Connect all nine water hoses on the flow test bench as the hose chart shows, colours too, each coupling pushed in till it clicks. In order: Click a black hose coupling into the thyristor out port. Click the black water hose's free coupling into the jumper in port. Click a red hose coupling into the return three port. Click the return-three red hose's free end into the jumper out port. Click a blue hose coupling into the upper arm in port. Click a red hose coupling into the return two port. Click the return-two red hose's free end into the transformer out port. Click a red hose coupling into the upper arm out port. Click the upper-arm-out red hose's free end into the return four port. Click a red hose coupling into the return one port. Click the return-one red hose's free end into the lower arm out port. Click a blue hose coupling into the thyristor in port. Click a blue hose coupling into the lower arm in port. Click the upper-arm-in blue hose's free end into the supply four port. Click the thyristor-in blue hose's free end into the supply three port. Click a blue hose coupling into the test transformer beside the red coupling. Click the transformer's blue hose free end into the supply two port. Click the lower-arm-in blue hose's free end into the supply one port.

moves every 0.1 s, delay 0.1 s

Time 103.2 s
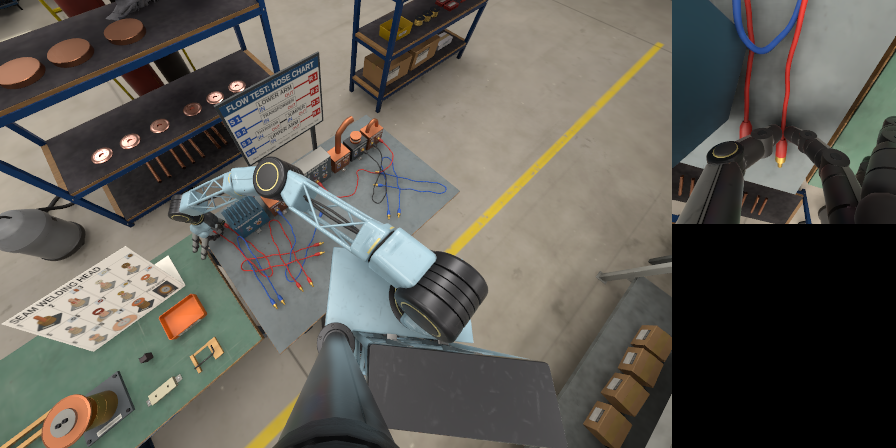C568 R356762346500600500449500414001t500486677i530624658m500510679r470620661e459641342 E505568

R501502499t500524488i500492507m500466480r500495504
R501495499i500492506r500491507
R502486498i500492506r500491506
R502478498i500493505r500492505
R503475498i500492505r500492505
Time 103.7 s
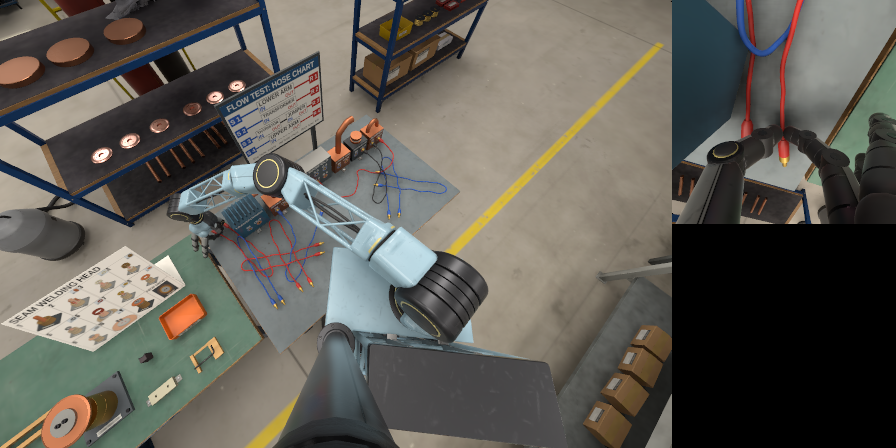C568 R357757345500600500449500414000t500486677i530611668m500509679r470610668e461637344 E505568

R503476499r500492505
R503477500i500495503r500492505e505485508
R503478499i500495503r500494503e506489508
R502481498i500495503e504488505
R501489499r500497501e502491502
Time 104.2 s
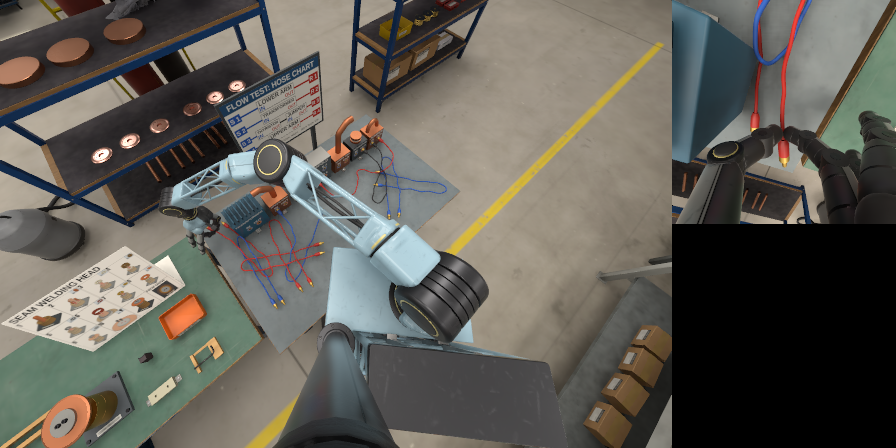C568 R358746344500600500449500414000t500486677i530603673m500509679r470600674e463630348 E505568

Rr500496501e500496500
Rr500496502
Ri500499500
R500499500
Ri500499500
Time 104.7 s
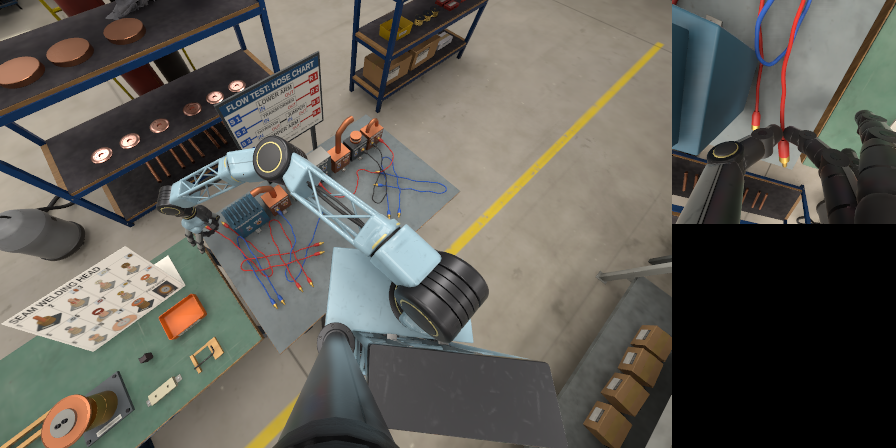C568 R358745344500600500449500414000t500486677i530600674m500509679r470595676e463628348 E505568

Ri500497501r500499500
Ri500496502
Ri500496502
hold
hold
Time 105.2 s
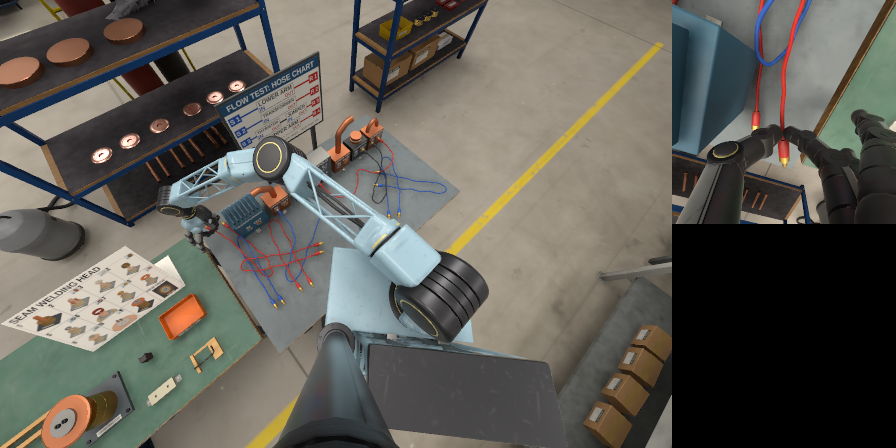C568 R358745344500600500449500414000t500486677i530596676m500509679r470594676e463628348 E505568

hold
hold
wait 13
R508498490
R517497478
R527495464e513480513
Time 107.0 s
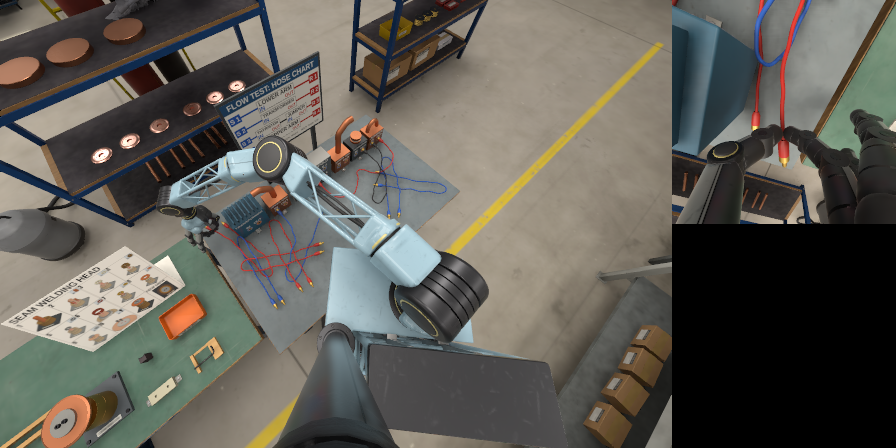C568 R360745342500600500449500414000t500486677i530595677m500509679r470594676e465625350 E505568

R534494456e515478514
R541493452500501500500e515473513
R547493456500503499500e516471512
R554493466499505499500e521471515
R560495479499507500500e528471519
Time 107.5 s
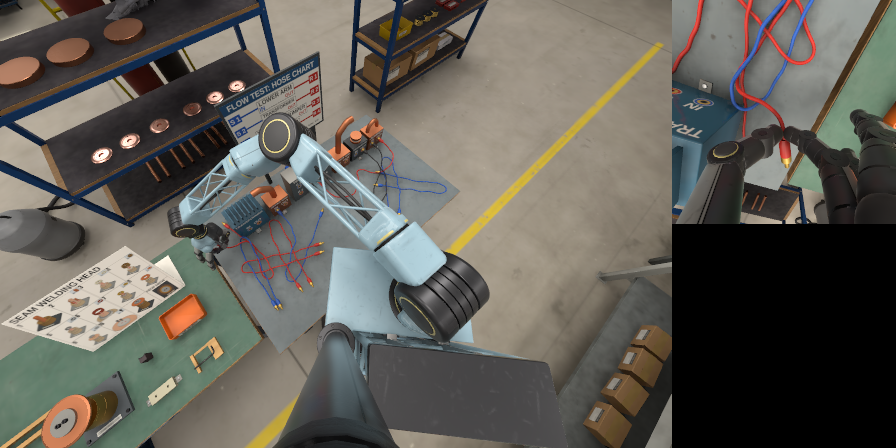C568 R376742322499600501447501415000t500486677i530595677m500509679r470594676e471614355 E505568

R564495497499508500500e535473523
R565495511500508499500e539477524
R562496523500508499500e544479525
R559497529499508500500e547480524
R558498534500508500500e548482522
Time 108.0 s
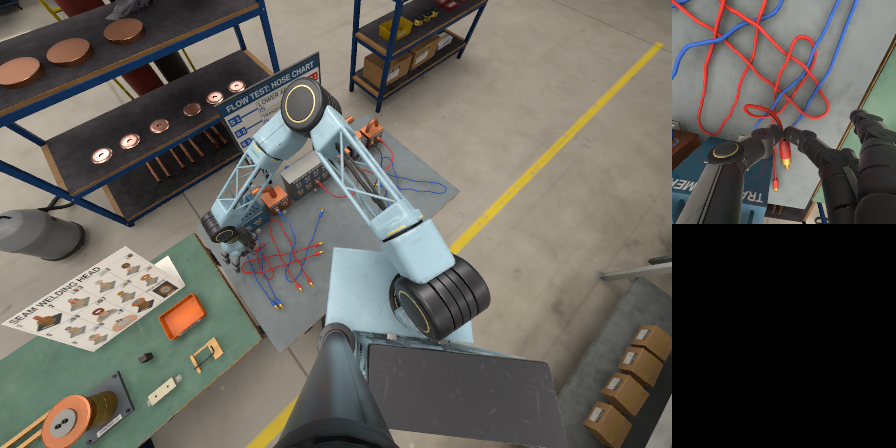C568 R408739321498600502437500422000t500487676i530595677m500509679r470594676e489600366 E505568

R558499536500507499500e549483520
R556501536500507499500e549486518
R555502538500508499500e550486516
R554503539500508500500e551488514
R553504541501507500500e549490511
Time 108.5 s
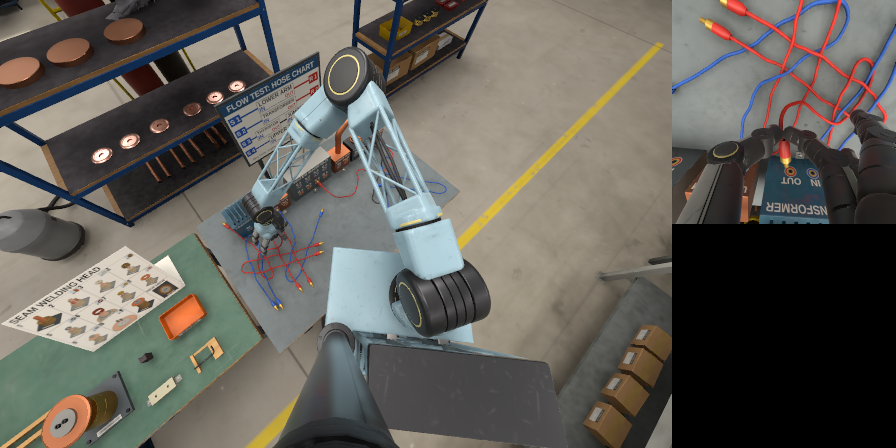C568 R440740341498600502426500433000t500487676i530595677m500509679r470594676e520590377 E505568

R551505542501506500500e550493510
R550506543500504499500
R550507544500502499500
R549507545e546496504
R547508546e545499503
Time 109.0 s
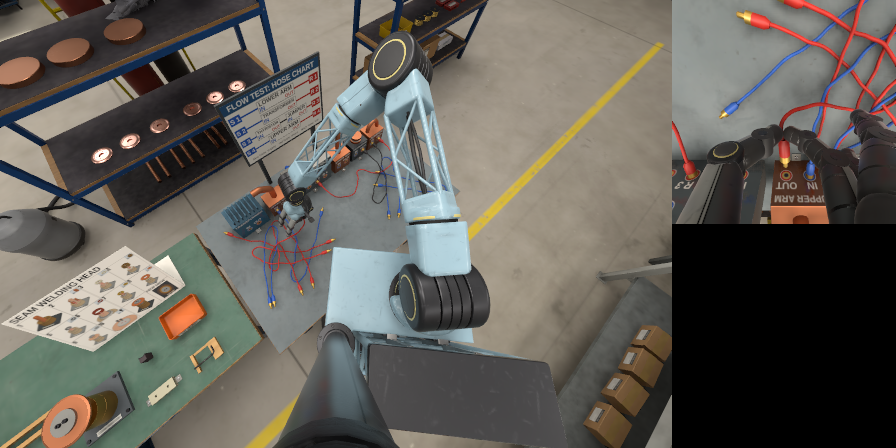C568 R463742360498600503421500439000t500487676i530595677m500509679r470594676e539588380 E505568

R544510547e543503503
R534513550
R520516549
R503516540
R492514527e497520505
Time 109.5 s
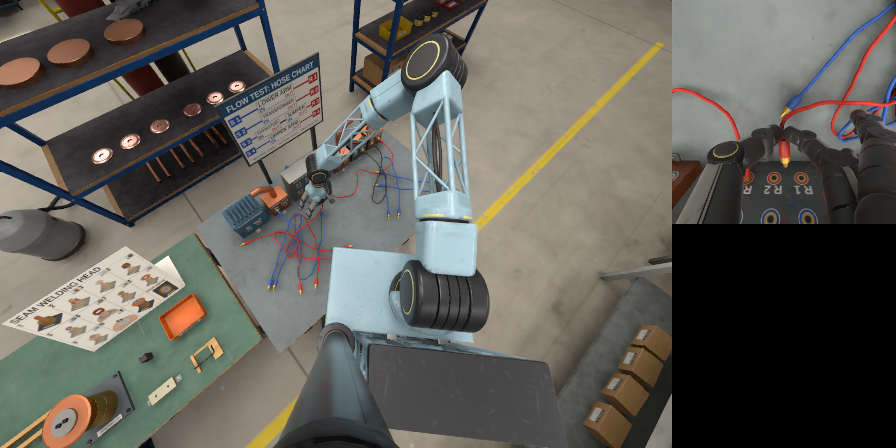C568 R482748385498600502421500439000t500487676i530595677m500509679r470594676e558591382 E505568

R490508513e495513503
R496503505e497504501
hold
hold
hold
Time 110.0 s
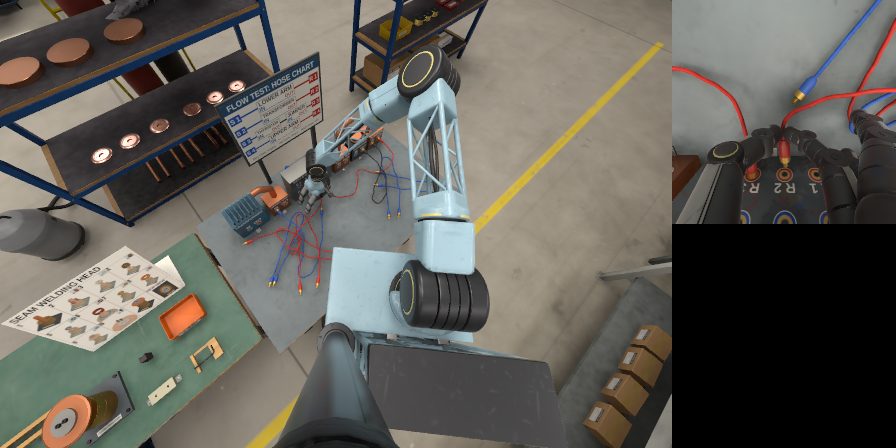C568 R480752392498600503421500439000t500487676i530595677m500509679r470594676e557596384 E505568

hold
hold
R498500503500501500500
R496501507
R494501509
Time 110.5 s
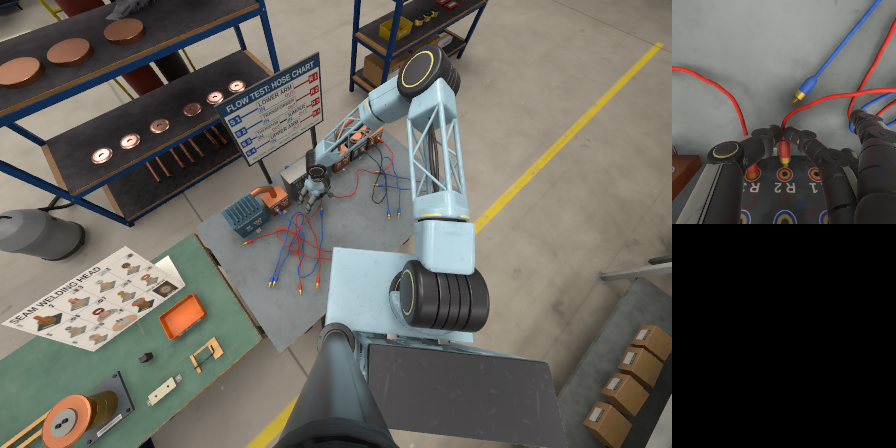C568 R479752393498600503421500439000t500487676i530595677m500509679r470594676e556597384 E505568

R494501508
R494500507501500501500
R495500506
R496500505
R497500504
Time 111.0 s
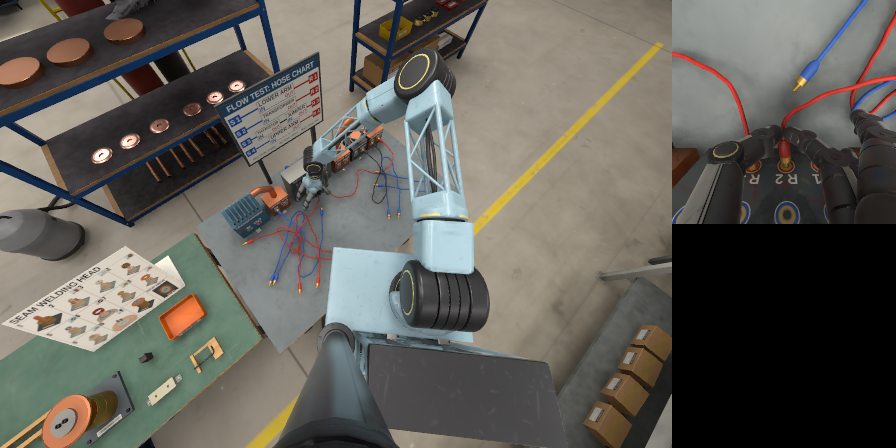C568 R476753397498600503420500440000t500487676i530595677m500509679r470594676e555598384 E505568

R497500503
hold
hold
hold
hold
